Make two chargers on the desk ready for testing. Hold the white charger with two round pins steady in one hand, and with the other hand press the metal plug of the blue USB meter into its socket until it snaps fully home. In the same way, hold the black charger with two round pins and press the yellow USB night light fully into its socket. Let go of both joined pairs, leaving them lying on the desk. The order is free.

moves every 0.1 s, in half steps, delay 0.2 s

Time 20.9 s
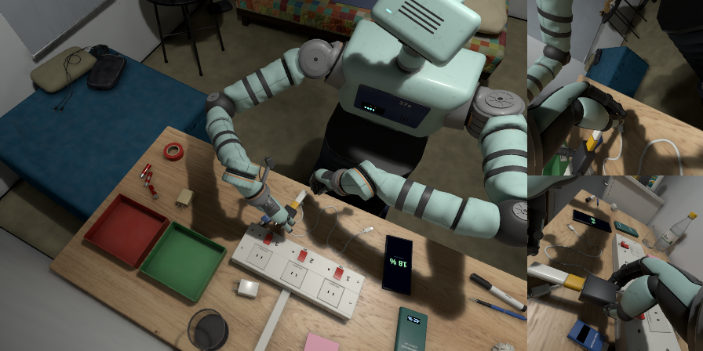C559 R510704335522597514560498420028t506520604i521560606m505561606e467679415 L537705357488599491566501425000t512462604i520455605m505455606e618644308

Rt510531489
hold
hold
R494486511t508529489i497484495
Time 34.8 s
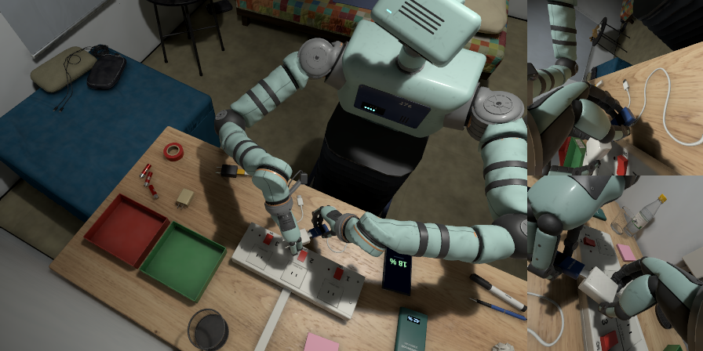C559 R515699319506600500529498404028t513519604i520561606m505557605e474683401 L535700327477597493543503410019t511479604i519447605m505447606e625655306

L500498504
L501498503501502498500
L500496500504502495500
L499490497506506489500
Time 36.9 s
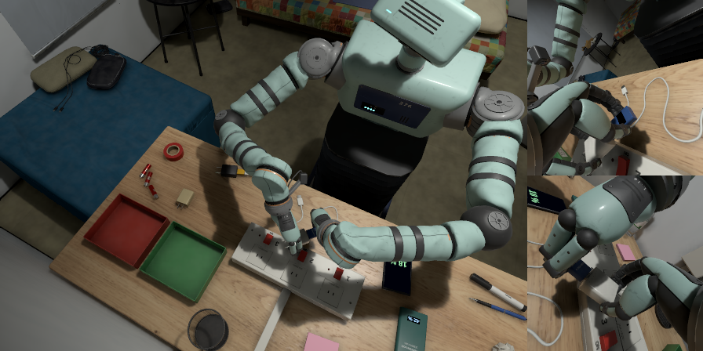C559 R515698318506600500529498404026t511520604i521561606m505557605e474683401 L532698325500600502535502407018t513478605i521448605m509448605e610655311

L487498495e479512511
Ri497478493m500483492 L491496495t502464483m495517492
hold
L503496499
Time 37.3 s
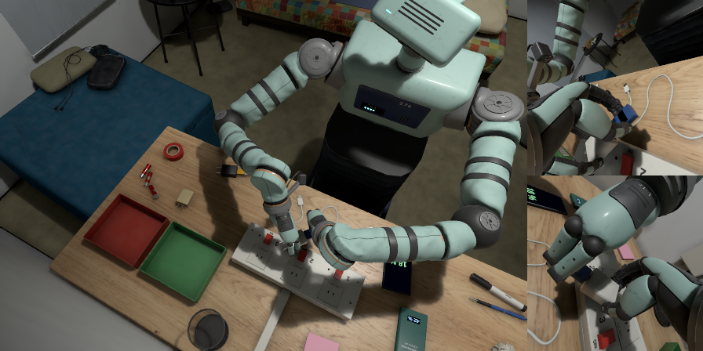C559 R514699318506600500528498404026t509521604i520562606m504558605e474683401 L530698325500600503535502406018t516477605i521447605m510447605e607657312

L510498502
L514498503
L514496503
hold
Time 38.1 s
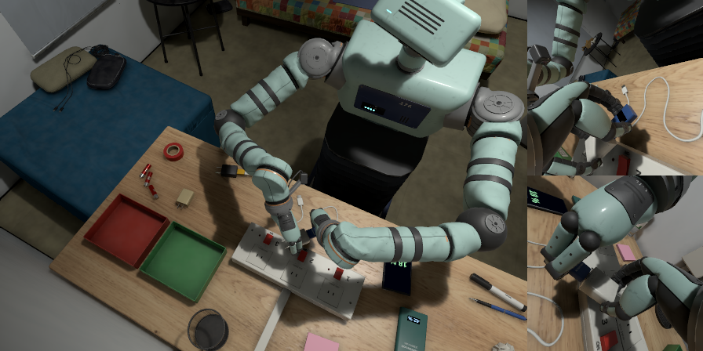C559 R515699319506600500529498404026t511520604i520562606m505557605e474683401 L532698325499600502535502407018t516477605i521446605m510446606e610658311

Rt504533486i498479494m499485494 Lt500490498i499505499m498505499
Lt500501500i500499500m501500500
Rt504532487i498480494 Lt500501500m501499500
Lt500501499i500498499m501499499
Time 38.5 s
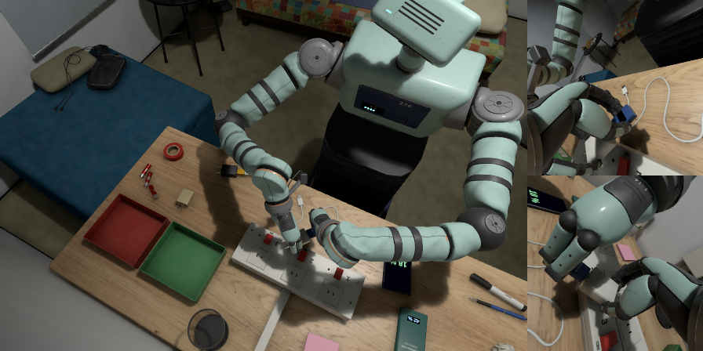C559 R515699319506600500529498404026t511520604i520562606m506557605e474683401 L532698325499600502535502407019t516477605i521446605m508446606e610658311

Lt500502499m501498499
Lt499505500i500495500m501494499
Lt498508500i499489500m499489499
Rt504531488m499485494 Lt498506500i499489500m498492499
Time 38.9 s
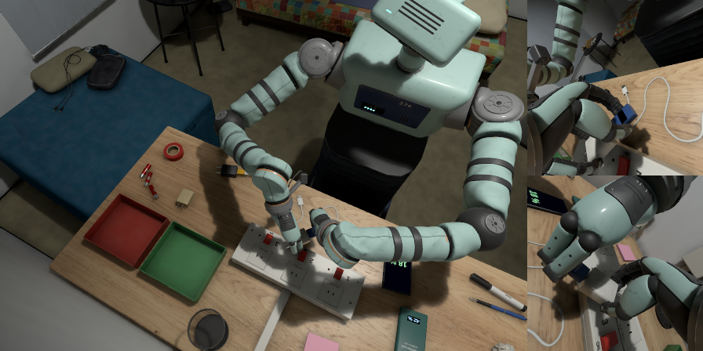C559 R515699319506600500529498404026t510520604i521561606m506557605e474683401 L532698325499600502535502407023t516479604i521443605m510443606e610658311

Lt498503500i499496500m497497500
Li499501500
Lt499500500m497501500
Lt499500500
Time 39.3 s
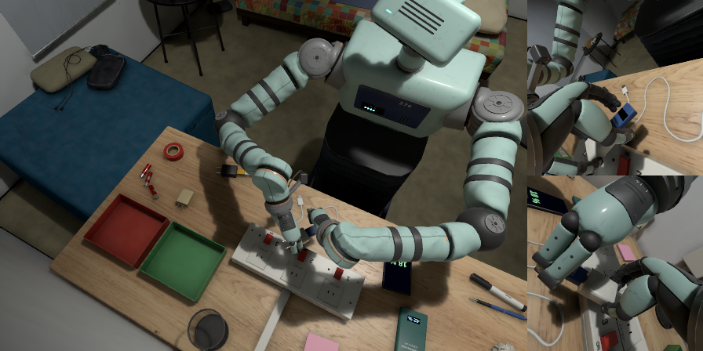C559 R515699319506600500529498404026t509520604i522561606m506557605e474683401 L532698325499600502535502407040t514486604i520433605m508434605e610658311

Li500501500
Rt507532488i497482495 L506496502
L518498504
L531500509499500502500
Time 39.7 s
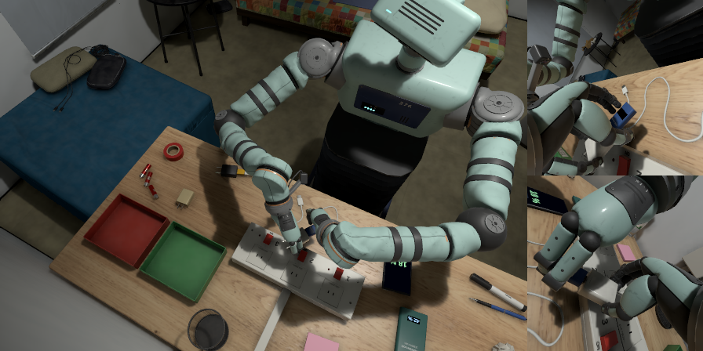C559 R515699319506600500529498404026t508520604i522561606m506557605e474683401 L532698325499600502535502407039t513486604i520435605m505435605e610658311

L541500511496498509500
L544498514492496514500t500497500i500502500m500502500
L542498514492496514500t500495500i500505500m500505500
L534498513495496513500
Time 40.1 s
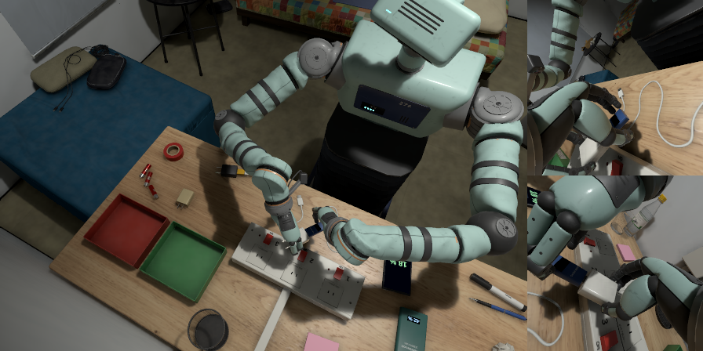C559 R515699319506600500529498404026t509520604i522561606m506557605e474683401 L537698327496600501536502407038t513486604i520435605m505435605e617659309

Rt507532487m498486494 L519498507497498507500t500496500i500504500m500504500
Lt500496500i500504500m500504500
Lt500496500i500504500m500504500
Rt508531487i496480494m500488495 Lt500496500i500504500m500504500
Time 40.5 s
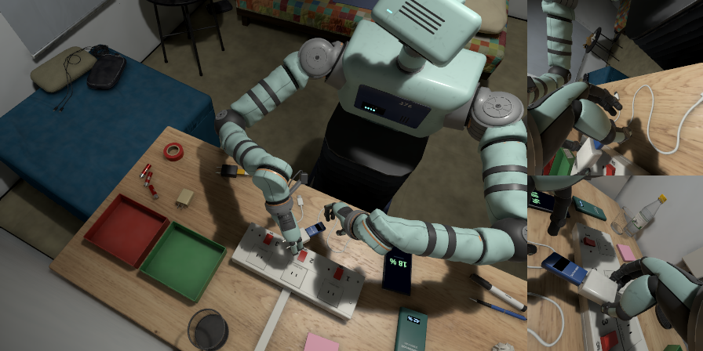C559 R515699319506600500529498404026t509520604i522561606m506557605e474683401 L544698329487599496538501408029t513482604i520440605m505440605e628661306

Lt500496500i500504500m500505500
Lt500496500i500504500m500504500
Lt500496500i500505500m500505500
Lt500496500i500505500m500505500
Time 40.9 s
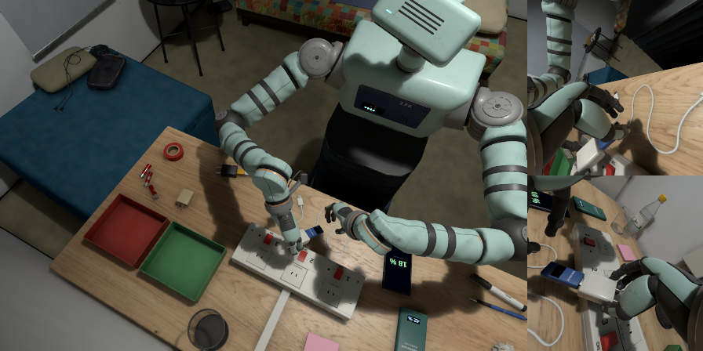C559 R515699319506600500529498404024t510521604i522562606m505555605e474683401 L544698329487599496538501408019t513477605i520445605m505445605e628661306

Lt499496500i500505500m500505500
Lt499495500i500505500m500505500
Lt500495500i500505500m500505500
Lt500495500i500505500m500505500
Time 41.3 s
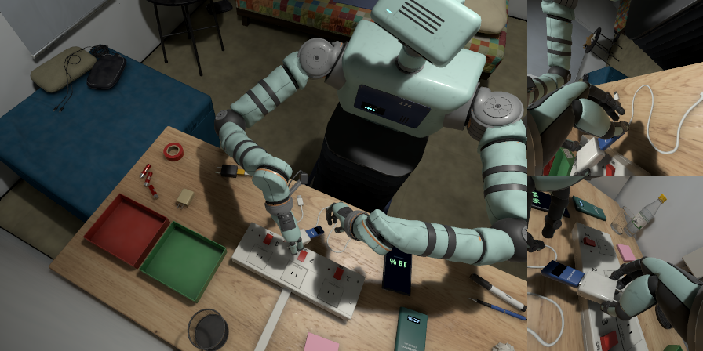C559 R515699319506600500529498404024t511521604i522562606m505555605e474683401 L544698329487599496538501408009t513473605i520451605m505451605e628661306

Lt500498500i500502500m501500500
L502506505495498507500t500506500i500492500m500491500
L501518509490494515500t500504500i500494500m500495500
L501526509488492521500t500496500i500503500m500501500
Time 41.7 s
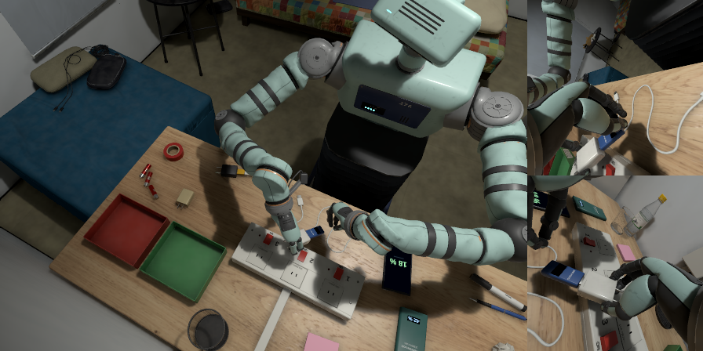C559 R515699319506600500529498404024t511521604i522562606m505555605e474683401 L544698329487599496538501408000t513467605i520456606m505456605e628661307

L499526508485490524500t501489497i499509498m500508498
L498524510485492522500t500498500i500503500m500501500
L498522510486492520500t500497500i500503500m500504500
L500516506491494514500t500497499i500502499m500501499
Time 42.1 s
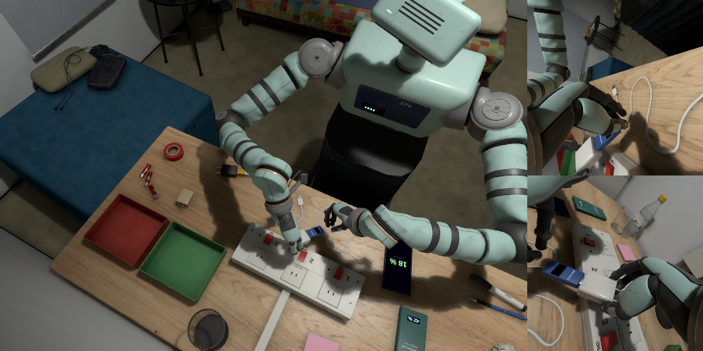C559 R515699319506600500529498404024t511521604i522562606m505555605e474683401 L543704330474595485544498410000t513466604i520456606m506454605e634667307

L500504504t502486495i498508497m499507497
Ri495478493m500490496 Lt503479490i497511495m499510495
Lt501488495i498507498m499506498
Lt500498499i499503499m499501500
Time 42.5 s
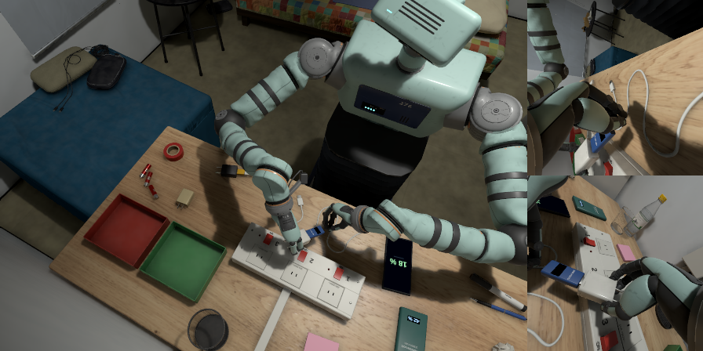C559 R515699319506600500529498404024t511521604i522562606m505555605e474683401 L542707331466591478548497412000t513463604i520458605m505457604e637672308

Lt500501500i499501499m499499500
hold
hold
L499494497500502500500
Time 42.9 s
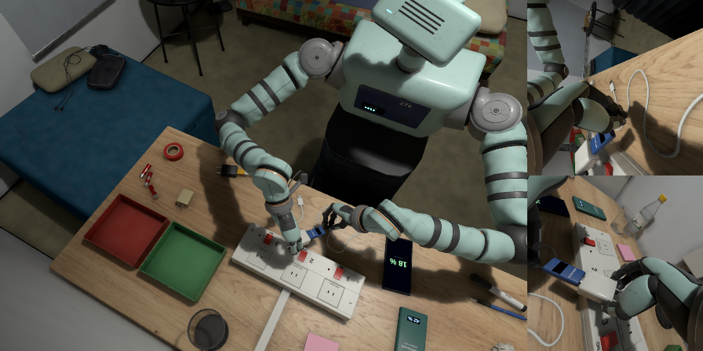C559 R515699319506600500529498404025t511521604i521562606m505555605e474683401 L542707331466591478547497412000t513463603i520458605m505457604e637672308

L494490493501506496500
L488490491501506496500m500501500
Rt504531487 L486492492
L485492494
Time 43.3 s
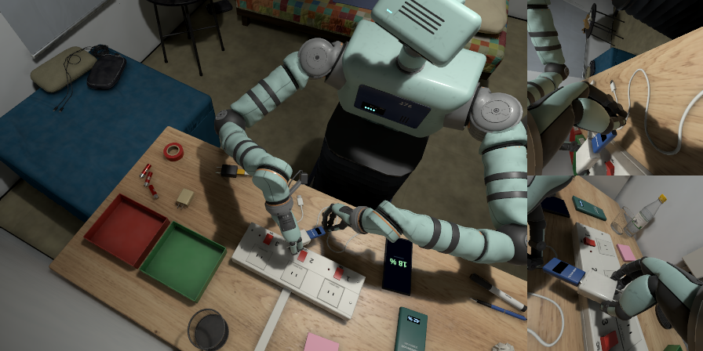C559 R515699319506600500529498404025t512521604i521562606m505555605e474683401 L541706330466592479546497411000t513464603i520457605m505457604e636671308

L487490495i499502500
L485490494t500497500i499503500
L484490492
L482490491
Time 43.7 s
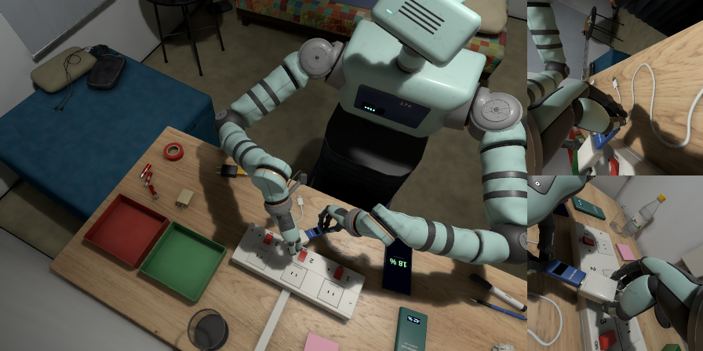C559 R514698318506600500529498404024t509522604i521562606m504555605e474682401 L538705329467592480544497410000t513464603i520457605m506456605e633670308

Rt508529489i497480494m501486494 L482490491m499505498
L486492491t501497499
Lt502490496i498506498m497512495
L501494496t503479490i497511495m496518491
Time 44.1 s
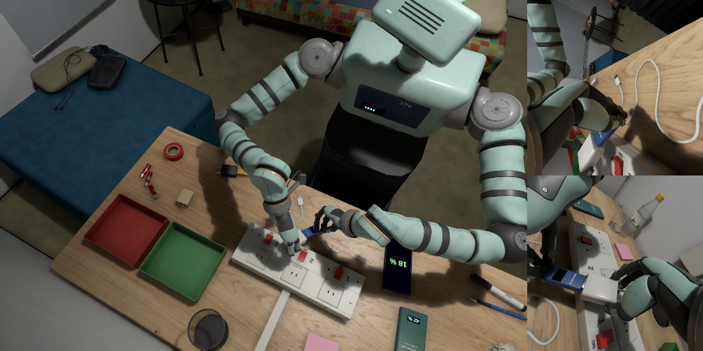C559 R513698318505600499528498404024t505523603i521562606m503557605e474682401 L536705328467592481544497410000t512463604i520458606m508450607e630670308

L514496503t505472483i495516492m496523488
L524500509t505476485i495514493
L532504512t503486493i497505497m497517492
R505498504 L526504512t506478487i497509495m498520489
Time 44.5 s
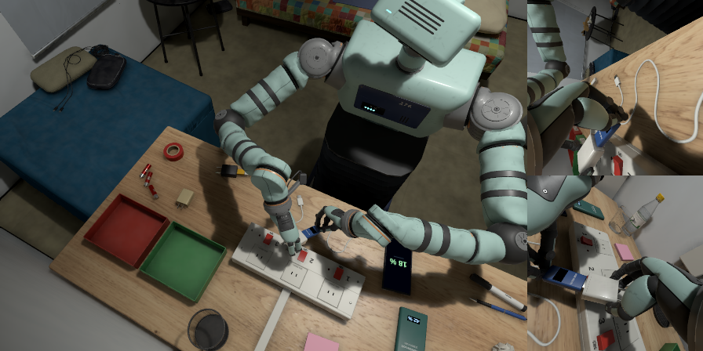C559 R514698318506600500528498404023t505524603i521563606m504557605e474682401 L537705328467592480544496410000t512456601i520463604m507452607e631670308

Rt507528489m500489495 L512502507i497509495
Lt506477486
Lt506480488i498508496m498517490
Li498507496
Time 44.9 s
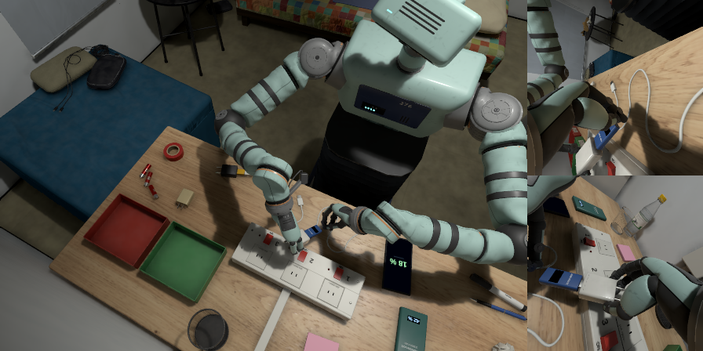C559 R515698319506600500529498404023t508523603i522563606m505554605e474683401 L542706330466592480544496410000t511456602i518464603m505454607e636671308

Lt504486492i499505497m498514492
Rt506528489 Lt504492496i501502500m498511495
Lt503499498i502498501m497507497
Lt501506501i501495502m497504499
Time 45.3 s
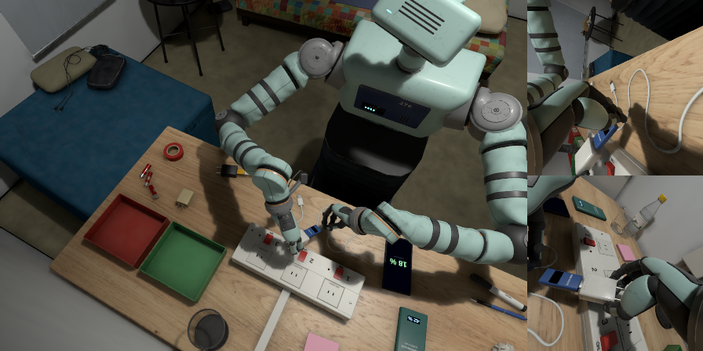C559 R515698319506600500529498404023t507523603i522563606m505554605e474683401 L542706330466592480545496411000t511456602i518464603m507453607e636671308

Lt502505501m499504499
Lt502502500i501498501m500504498
Lm500504498
hold
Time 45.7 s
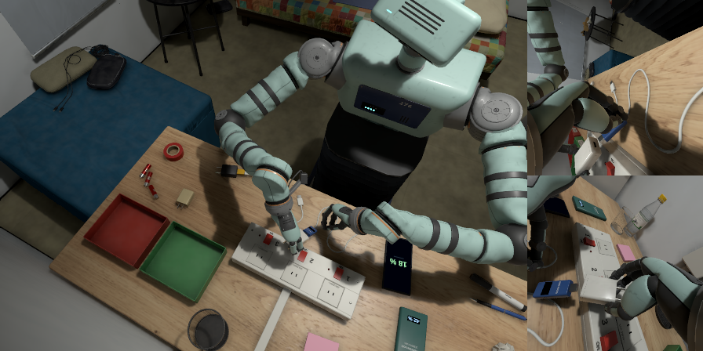C559 R515698319506600500529498404022t505524603i522563606m505554605e474683401 L542706330466592480545497411000t511460602i520461604m505455607e636671308

hold
hold
hold
hold
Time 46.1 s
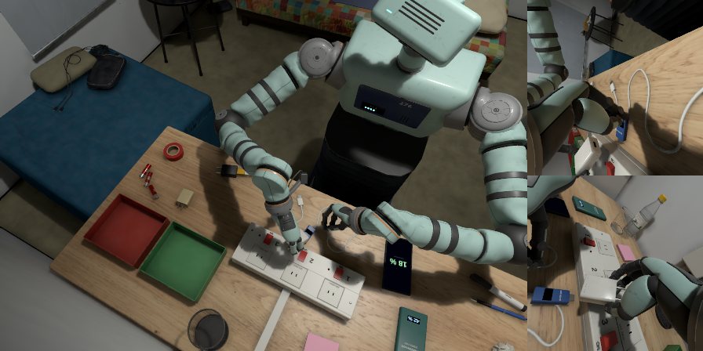C559 R515698319506600500529498404022t505524603i522563606m505554605e474683401 L542706330466592480545497411000t512460601i521461604m505455607e636671308

R496484509500498500500 L499488502t501502501i501498501m500503499
R491472518501496498500 L495480502503496497500t501510502i502492503m500496500
R485476529502492494500 L487480501510488491500t501521502i503482503m500485500
R479488539504488491500 L478484500518482487500t501525501i502478502m500480500
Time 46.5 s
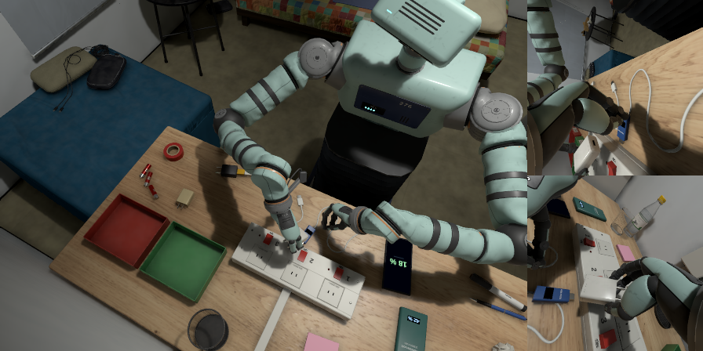C559 R514697320506600500530498405022t505524603i522563606m505554605e473682402 L541705330467592480545497411000t512461602i521461605m505455607e636671307

R472500547504484489500 L474486501520480486500t500518500i501482500m500484499
R470510553506484489500 L474488501521478484500i499490499m500492499
R468520556506484489500e489518551 L474492501522478487500t500503500i498496498m500498499
R468528556506484489500e494524551 L474496501523478489500t500501501i498498499
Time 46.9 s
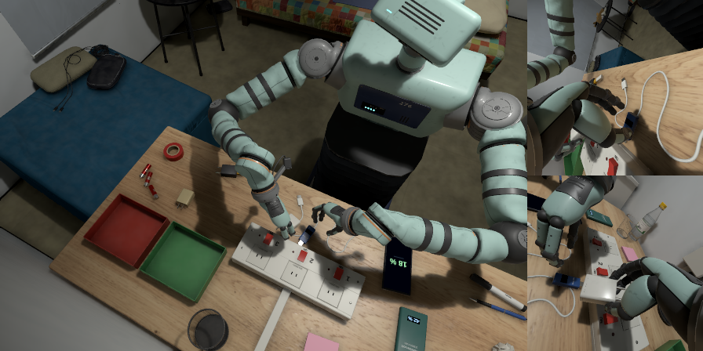C559 R509696329513599504539499408022t505524603i522563606m505554605e469681409 L537703330478597489557503418035t512485603i524438607m505436606e630667307

R472538551506484489500 L475498499523478489500
R476546542507484492500 L478500500523478489500i499499500
R482548532507488494500 L485504499520480493500t500499501i499500500
R490544522504492495500 L492504499517484494500
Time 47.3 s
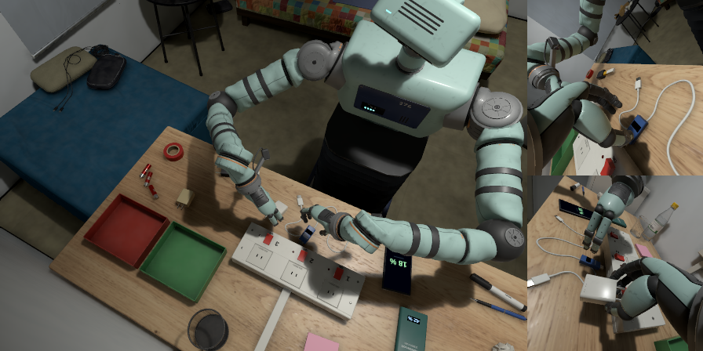C559 R502703340520597510550499413022t505524603i522563606m505554605e467685421 L531702330488599504570511430038t512487604i521436606m505435606e624667308

R497534514 L498504499511490498500
R500524506 L502502501506494500500
R502516501
R502508501 L502498501
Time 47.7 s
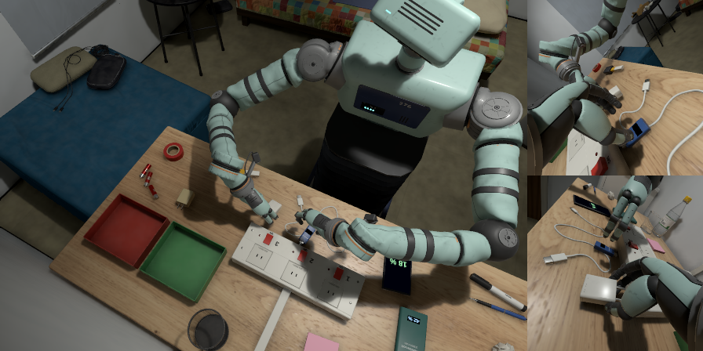C559 R500713344522597513554499416022t505524603i522563606m505554605e468689427 L529704330491599514578516439038t512486605i521436606m505435606e622668309

R502504501
R502504501t506521493i497485497m500492497
Rt502507498i499495499m500497499
Rt500499500i500501500m500501500
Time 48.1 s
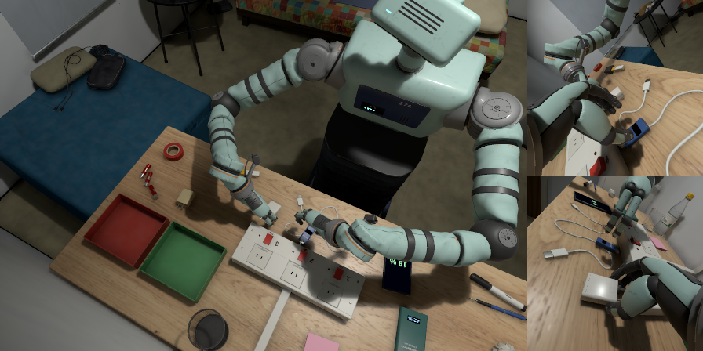C559 R500715344522597514554499416022t505524603i522563605m505554605e469691427 L529704330491598515578516440037t512486605i520436606m505435606e622669309

Rt500499500
R504498501t500499500i499501500m500502499
Rt500498500i500502500m500502500
Rt502493500i499505500m500508500
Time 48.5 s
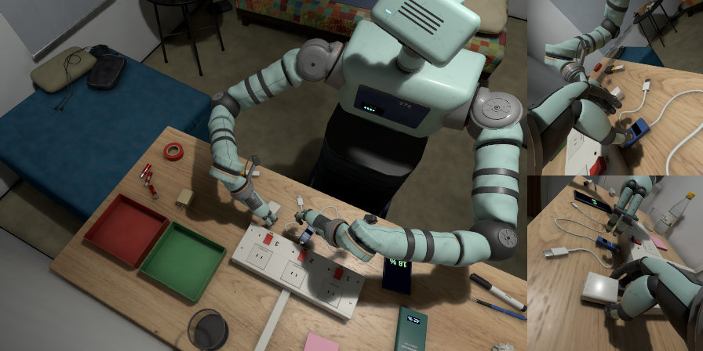C559 R500715344522597514554499416026t504522603i523565606m505556605e469691427 L529704330491599515578516439037t512486605i520436606m505435606e622669309

Rt505487501i499511499m500515500
Rt506485501i498512499m501521499
Rt505490501i498506500m501518499
Rt504495501i499500501m501508500
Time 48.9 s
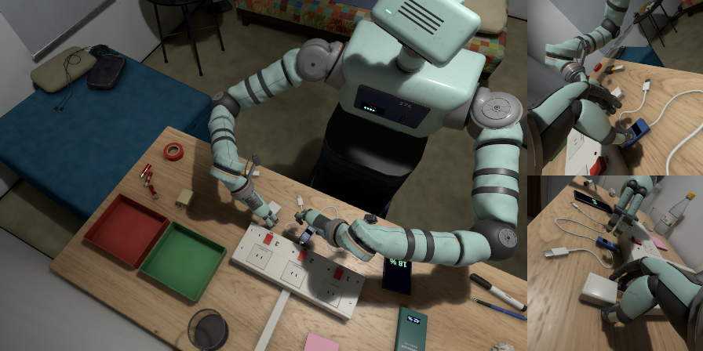C559 R500716344522597513554499416044t507513603i522573605m505567605e469691427 L529704330491599515578516439037t512486605i520436606m505435606e622669309

Ri499497501m500498501
Ri500497500m500495501
hold
Rm500497500
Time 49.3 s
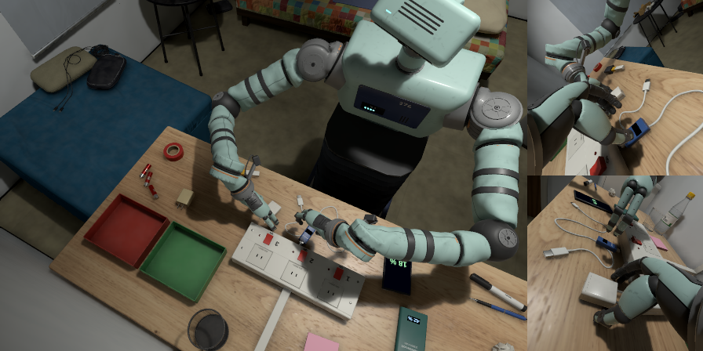C559 R500716344522597513554499416058t512505605i520575606m506577605e469691427 L529704330491599515578516439037t512486605i520436606m505435606e622669309

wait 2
R500496500500488500500 L504514501e497504503
R501496498500474500500t500504500i500498500m500498500 L503530503
R503496497502470501500t501510500i499495500m500495500 L502536501498500499500
R503496497501472503500t501516499i499491500m500492499 L502538501
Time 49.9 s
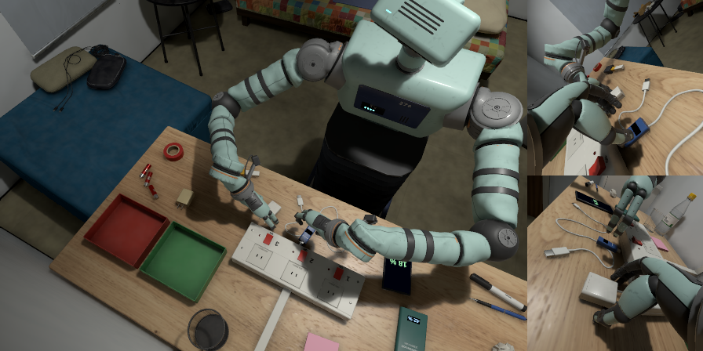C559 R500715344522597514557499418056t512505605i520573605m506574605e469691426 L529706330491599515578516439037t512486605i520436606m505435606e622669309

R501494498499478502500t500499500i500499500m500499500 L502530501
R503494499500484500500 L503520503
R502494501500490500500 L503508503
Rt500497500 L502500501
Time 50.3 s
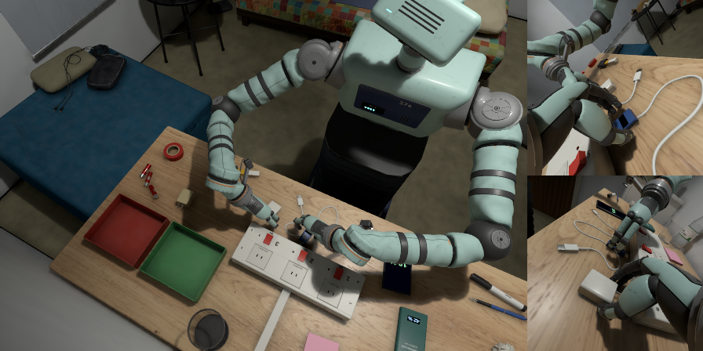C559 R499715344518597519573500431039t513516604i519567605m506568605e469689421 L529714330492599514578515439037t512486605i520436606m505435606e622673310

R502498501
Rt500502500i500497500m500497500 Lt500497500i500504500m500503500
Rt500504500i500495500m500495500 Lt500495500i500506500m500505500
Rt500504500i500495500m500495500 Lt500494500i500506500m500506500
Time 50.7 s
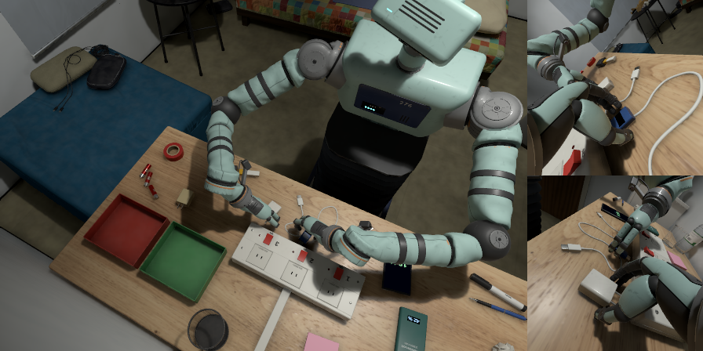C559 R500715344517597519576500435049t513509605i520570605m506570605e469689419 L529715331492599514578515439037t512486605i520436606m505435606e622674310

Rt500504500i500495500m500495500 Li499506500m500506500
Rt500504500i500495500m500495500 Lt500494500i500506500m500506500
Rt500504500i500495500m500495500 Lt500494500i500506500m500506500
Rt500505500i500495500m500495500 Lt500494500i500506500m500506500
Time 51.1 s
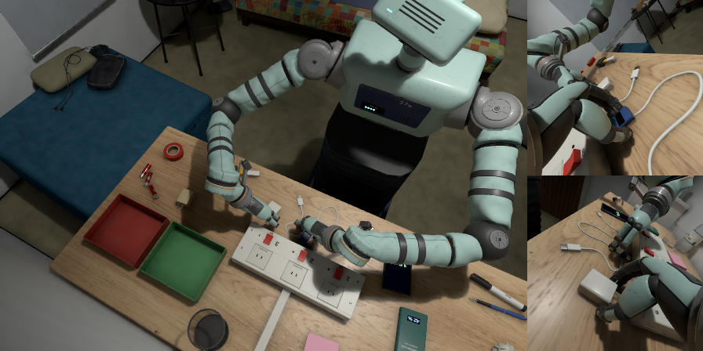C559 R500715343517597520576500435039t513513605i520565605m506565605e469689419 L529715330492599514578515439027t513482605i520443606m505442606e622674310

Rt500500499i500499500m500495500 Lt500497499i500502499m500501499
Rm500498500 Lt500491497i499504498m500503498
Rt500508499i500496499 Lt501484495i499507497m500506497
Rt501514498i499493498m500496498 Lt502481495i498508498m500508497
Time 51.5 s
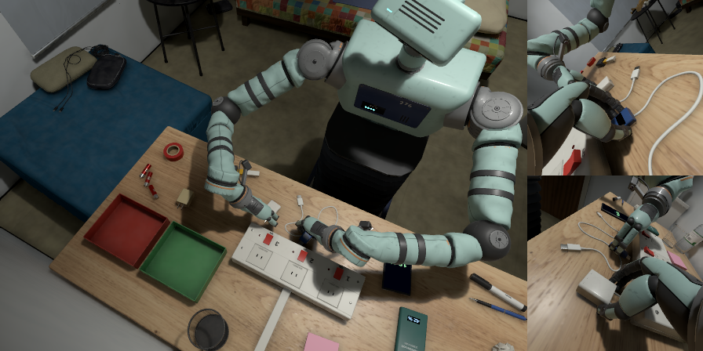C559 R500715343517597519576500435033t513515605i520561606m506559605e469689419 L529715331492599514578515439021t513480605i521447606m505446606e622674310

Rt501518497i499491498m500494498
Ri499490498 Li498509497
Rt502516496i499488497m499495498 Lt501484495
hold
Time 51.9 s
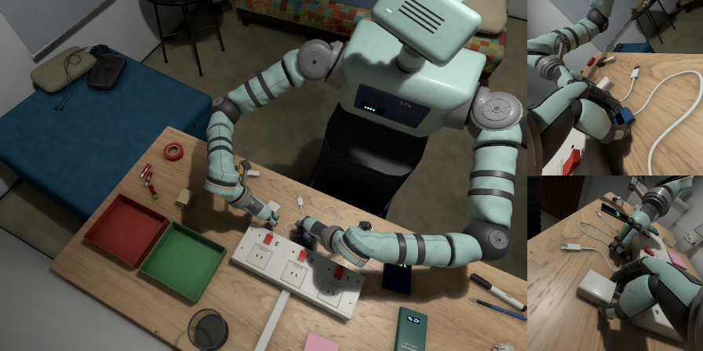C559 R499715343517597520576500435028t512518604i520561605m506557604e469689419 L529715330492599514578515439019t513478604i520447606m506446605e622674310

hold
Ri498488498 L502482505
R502496501500502500500 L502466511
R501492503 L500458528496498500500
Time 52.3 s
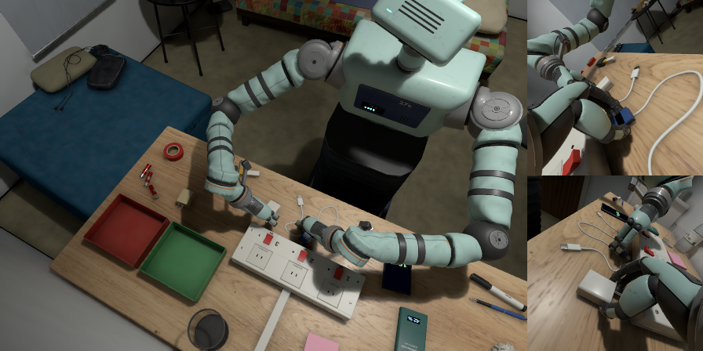C559 R499715343517597520576500435028t512518604i521561605m505556604e469689419 L529715331492599514578515439019t513478604i520447605m506446605e622674310

R501490503 L498458546491494501500
R501488503502502501500 L492464566488492504500
R502486501e501500492 L491474582484492503500
R502484501500502500500 L485486591482492502500
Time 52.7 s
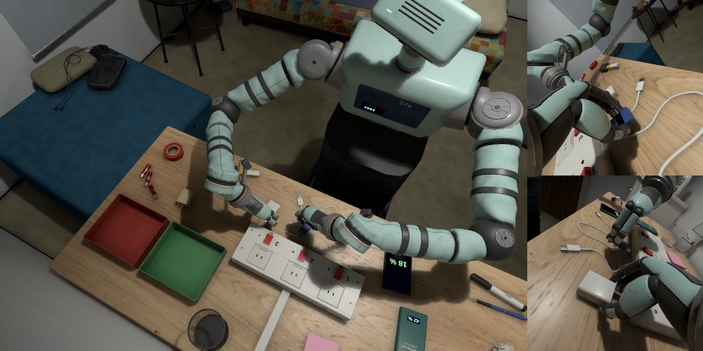C559 R499714344517597519575500434028t512518604i520561606m505556604e469688420 L528708336491599510579513440019t513478604i520447605m506446605e622669309

R501482503500502500500 L482496594483492504500
R499482502500504500500 L478504588483492504500
R500482500 L471510577482490504500
R502484501502502501500t504516496m500496499 L465516553482490502500
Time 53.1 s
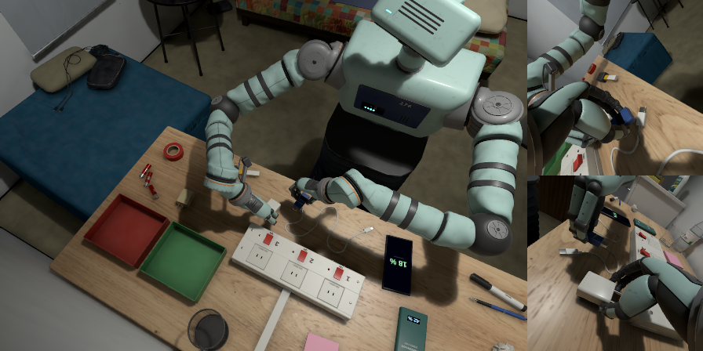C559 R499712344517596520574501433027t512518604i520561606m505556604e469687419 L524705355489599497583508444019t513478604i520447605m506446605e613662310

R501488503502502501500 L464518527487494501500
R502492501 L470516501493496502500
L480510486
L493502489499500502500
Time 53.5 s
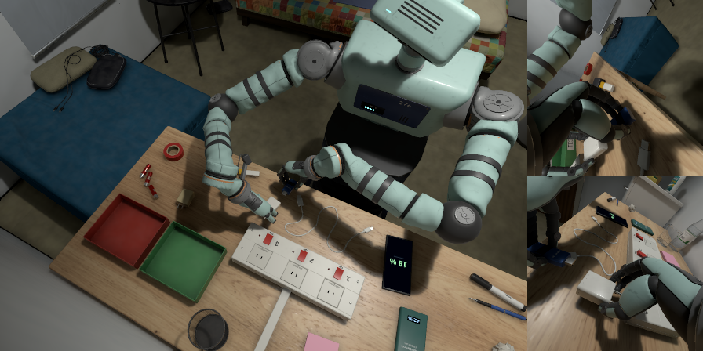C559 R499709344518596520572501431028t513518604i520561606m505556604e468685419 L516709366488598483586502449019t513478604i520447605m506446605e600661317

L501498498
hold
hold
R502496501505500493500 L501496496498500499500
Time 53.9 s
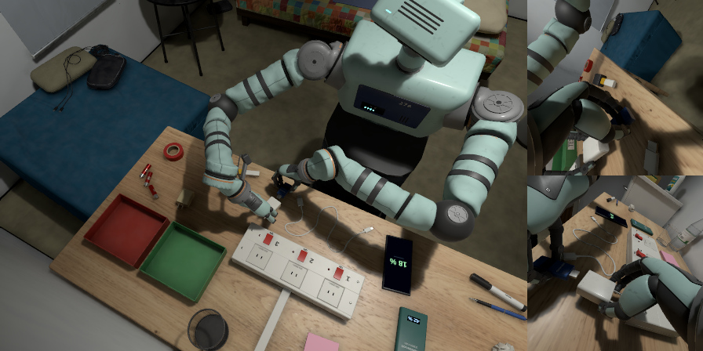C559 R499709344518596520572501431028t513518604i520561606m505556604e468685419 L513711364488598482586502449019t513478604i520447605m506446605e598662317

R501496498511500489500 L499496491496502500500
R501496498507500492500t501516496i498487497 L499496491
L498496493
hold
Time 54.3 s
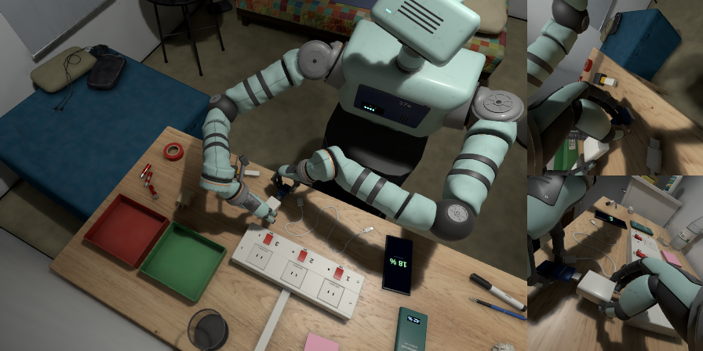C559 R499709344523594525573501431028t513518604i520561606m505556604e468685418 L513711363487597480586501449019t513478604i520447605m506446605e598662318

hold
hold
L502498501498498499500
L500498500
L500498500497498501500
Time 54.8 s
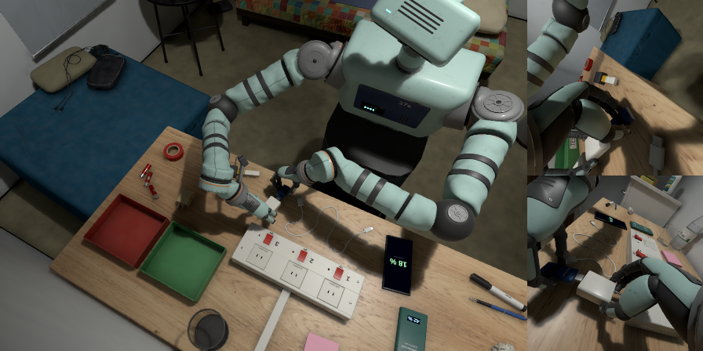C559 R499709344523594525572500431027t512518604i520561606m505556604e468685418 L512710362487597480586501449019t513478604i520447605m506446605e598662317

L499498502
L499500504
L499500504
L499500504
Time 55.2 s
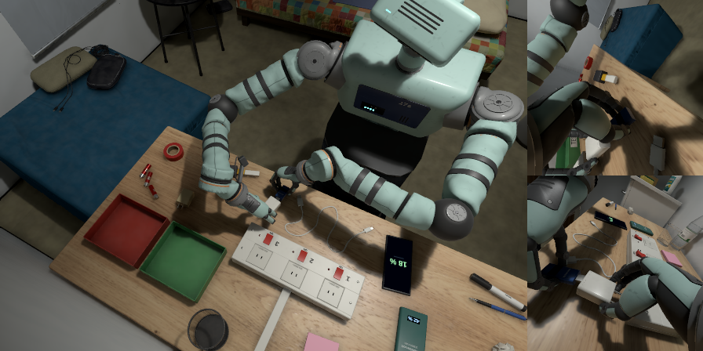C559 R499709344523594525572500431027t512518604i520561606m505556604e468685418 L512711362488597479587500450019t513478604i520447605m506446605e597661318

hold
L501500503
L499500502
L500496500503502499500
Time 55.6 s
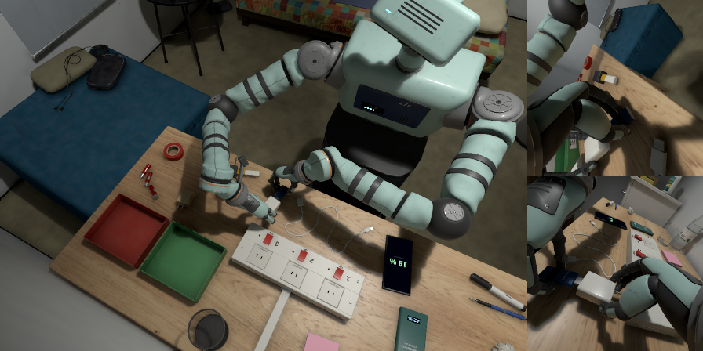C559 R499709344523594525573500431027t512518604i520561606m505556604e468685418 L511712362488597479587500450019t513478604i520447605m506446605e597662318

L503494499505504498500
Rt504516496m501497499 L503490497508506495500
L505488493512508490500
L505486491518510485500
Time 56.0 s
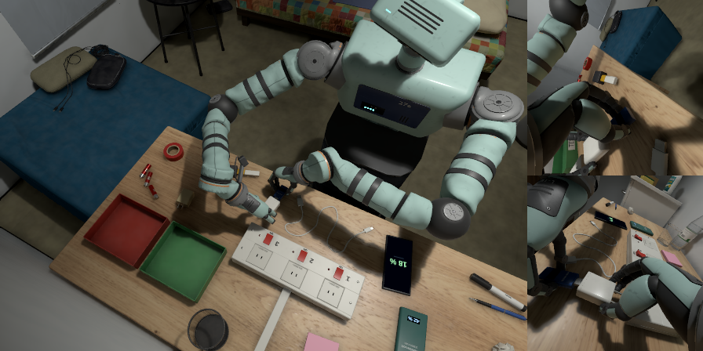C559 R499709344523594525573500431027t511518604i520561606m505556604e468685418 L511712362488597481586500449019t513478604i520447605m506447605e597662318

L504484491521510484500
L503486493517508489500
L501492496508506495500
Lt502483496i500508498
